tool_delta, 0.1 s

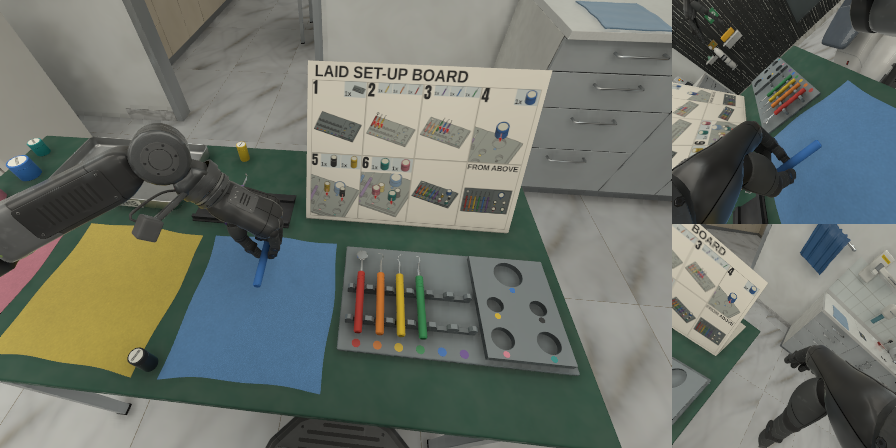R 491 251 270, 0 100 0, 10 0 100, 96, tips 15 -12 123, 21 106 124, 4 106 125, -13 107 122, -28 104 102. L -125 450 296, 0 100 1, -99 0 11, 1, tips 16 -35 124, 16 -56 126, 7 -45 63, -10 -43 56, -22 -42 51. Base. Head 6 49. Camera 516, 0 78 62, 100 1 0

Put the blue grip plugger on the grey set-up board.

R500500500 L513467499500501500499t501488496i502512496m500500500r500500500l501500500 B500500500 E501500
